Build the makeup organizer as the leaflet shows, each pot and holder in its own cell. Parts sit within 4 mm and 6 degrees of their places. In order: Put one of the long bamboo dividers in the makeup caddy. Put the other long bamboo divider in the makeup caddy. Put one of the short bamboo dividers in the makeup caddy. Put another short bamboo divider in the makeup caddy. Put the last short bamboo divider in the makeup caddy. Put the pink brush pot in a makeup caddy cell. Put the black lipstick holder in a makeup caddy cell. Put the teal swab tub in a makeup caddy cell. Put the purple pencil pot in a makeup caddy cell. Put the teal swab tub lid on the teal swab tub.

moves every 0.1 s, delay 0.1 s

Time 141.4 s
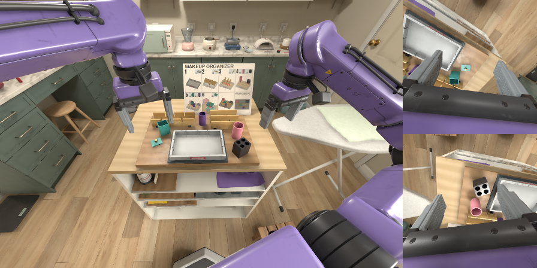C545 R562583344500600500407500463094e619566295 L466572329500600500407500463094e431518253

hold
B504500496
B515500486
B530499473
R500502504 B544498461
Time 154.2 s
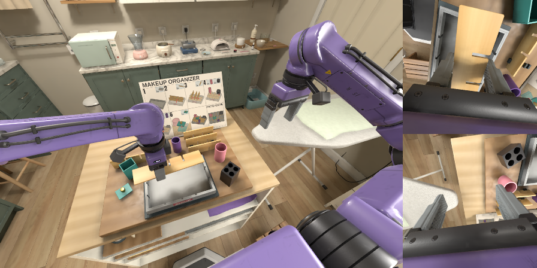C545 R561583344499600500407499463089e618566295 L465613318495600499463500593054e408537264

R448492485494500516488 L505487509513543480500
R436489482492500521500 L506486509516543481500e460538489
R429488480491500524487 L506486509518543482500e463541489
R425486479490500525500 L506486508521542483500e468541489
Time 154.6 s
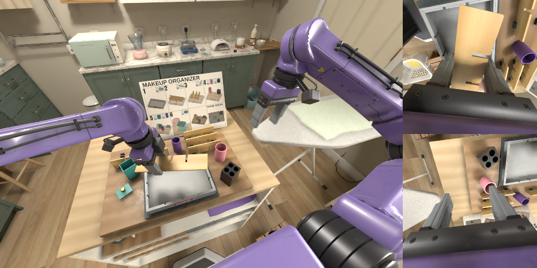C545 R547581340486599494408484464067e616563298 L467608321518598508509490599054e395547260

R424486479490500526488 L506486509523541484500e472540488
R424485479490500526500 L506485509526540485500e475540487
R424485479490500527488 L506485508528538486500e478540487
R426487479490500527500 L505484508530536487500e481539487
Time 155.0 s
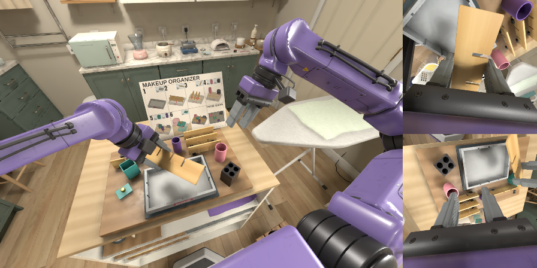C545 R523577333460590483416457467042e612558302 L470604323542589516548463579054e386560257

R428491480491500525500 L505485507531533489500e485536488
R437502481493500519500 L503488506527526491500
R446512483496500512500 L502491505520519494500
R456523485 L502495503512511496500
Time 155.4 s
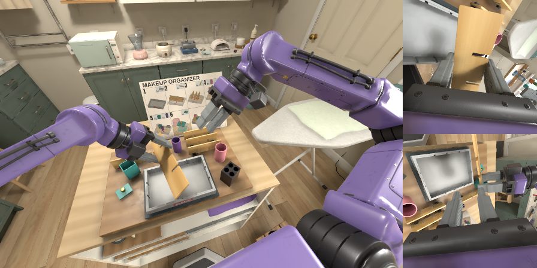C545 R500574327439575475431434472030e607555307 L471599326561576524565435540054e380572253

R463528486
R471527489500501502500 L501499500
R479522491
R487513495
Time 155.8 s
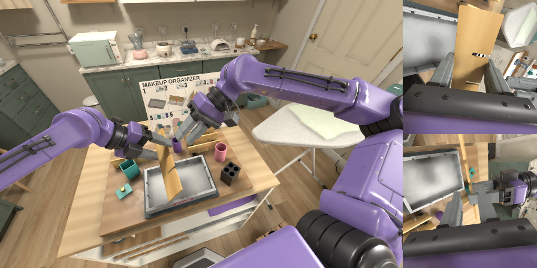C545 R487582322435571473434430473030e602553311 L471598327566571526566429526054e379575252

hold
hold
R500501500
hold
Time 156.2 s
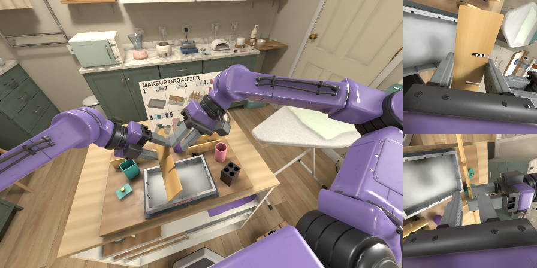C545 R483585321434571474434429474030e600552312 L471597327566571526566429526054e379575252

hold
R496506498500500499493
R491512496501500498500 L500500500
R485518494
R482520493
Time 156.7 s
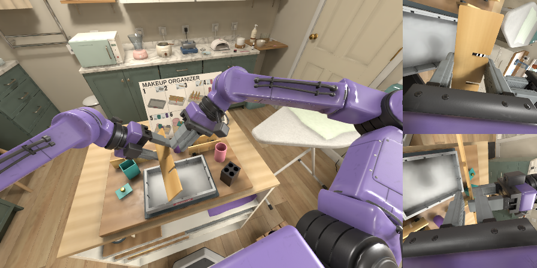C545 R482587320435571474434430474023e599552313 L471597327565571526566430527054e379575252

R483519493
R486516494e488501509
R491511496500500500500
R494506498500500500477
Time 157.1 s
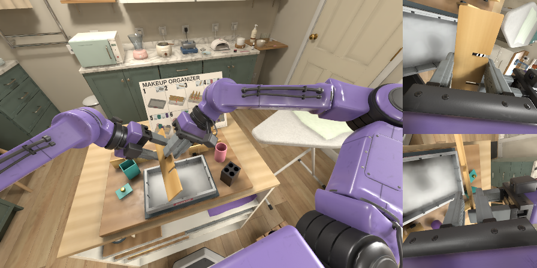C545 R477593318436572474433431473023e595550315 L471598327566571526566429527054e379575252

R498503499
hold
hold
L500499500500500500517
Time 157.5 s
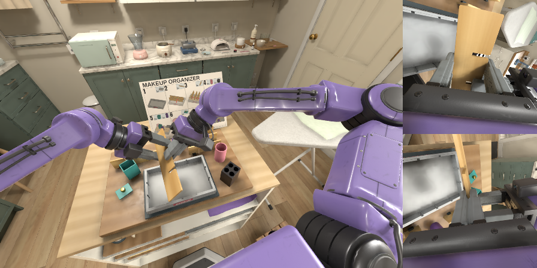C545 R476595318436572474433431473004e593551316 L471598327565571526566430526054e379575252

hold
hold
hold
L499499499
L495494497
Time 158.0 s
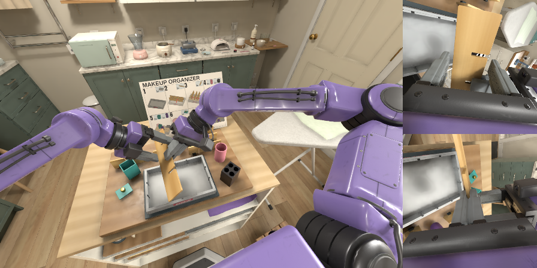C545 R476595318436572474433431473004e593551316 L471598327565571526566430526071e379575252

L488487495
L476477491
L465470487498498500500
L457474482490491503500e490486475
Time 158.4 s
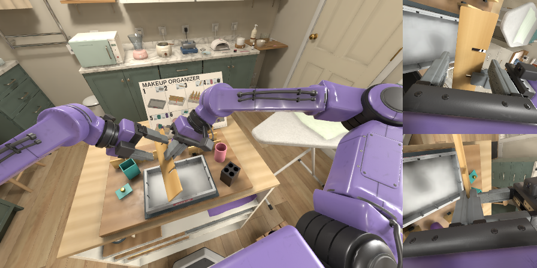C545 R476595318436572474433431473004e593551316 L467593325565571526566430527071e378573249

L452484480480482506500
R500501499503496499500 L449496479473473509500
R501503499507491497500 L448504479469468511500
R502505499513483495500 L447508479469464512500
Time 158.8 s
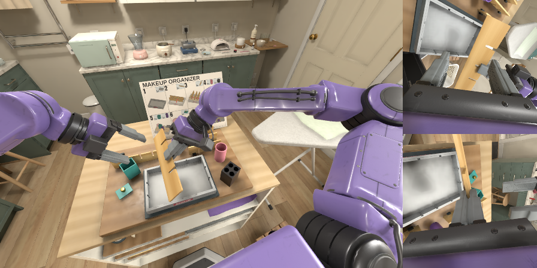C545 R476595318436572474433431472004e593551317 L454588320558578524563439547071e375568241

R503507498519476492500 L447509479471462513500
R503509497522470491500 L446508478473460515500e500481483
R504510497523465490500 L446508478475459516500
R505511496521462489500 L446508478478458517500
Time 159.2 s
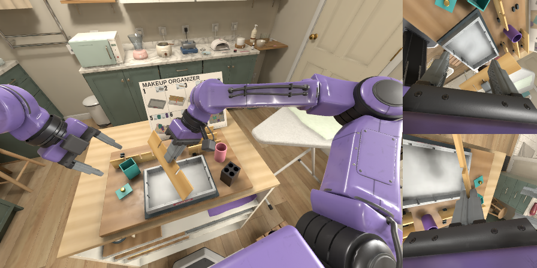C545 R476597317450583475440446441004e588548318 L434591312536592515537472588071e374561234

R505510497519460489500e468492510 L447508479481457518500
R505510497517459488500e466494510 L449507480484459518500
R505510497515458488500 L453505481487462517500
R505509497512457488500 L462504485490469514500
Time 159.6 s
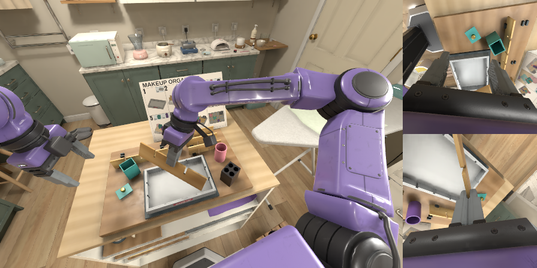C545 R478601316472593476469468411004e578545321 L418593305513599506495495600071e374556229

R505509498509457488500 L472503489493478511500
R505508499506457488500e465500507 L484502494496487507500
R505511500504460489500e467503507
R504521500502472492500e476509508
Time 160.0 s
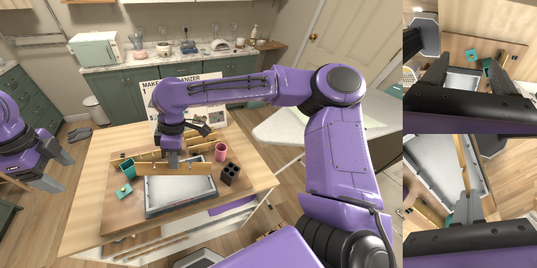C545 R480603316494597478507478403004e567544323 L409594302502600500472500596071e375553226

R502534499e485515509
R501544499501495498500e493520510
R501546499e496522510
R501539500
